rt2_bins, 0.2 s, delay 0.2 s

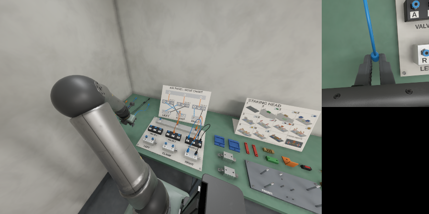R 376 -334 135, 1 -29 -96, -100 -1 0, 11. Base. Head -67 39. Camera -34 72 730, 31 -71 -63, -92 -40 0

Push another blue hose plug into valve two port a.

0 102 125 136 96 129 113 254 128 128 128 128 128
